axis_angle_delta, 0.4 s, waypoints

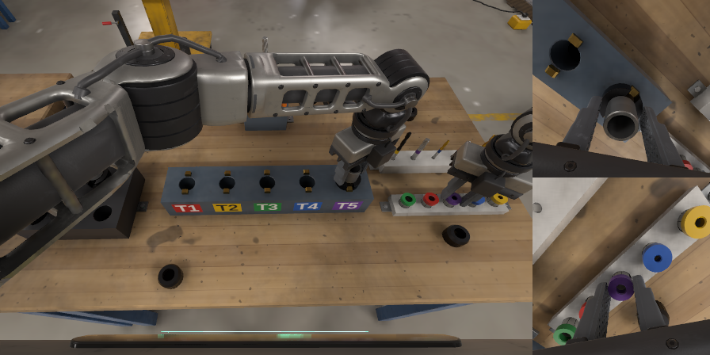R 368 -392 44, 0 0 -100, -50 -87 0, 26. L 395 -166 93, 0 0 -100, 51 -86 0, 44. Base. Head 0 57. Camera 110 0 517, 54 0 -84, 0 -100 0

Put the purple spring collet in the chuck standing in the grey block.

right position: 0.0 0.0 0.0; rotation: -0.11 0.54 0.84 0.7; gripper: 0.0
left position: 0.0 0.1 0.5; rotation: -0.83 0.56 -0.01 0.3; gripper: 4.4
base: 0.0 0.0 0.0
head: 0.0 -0.1
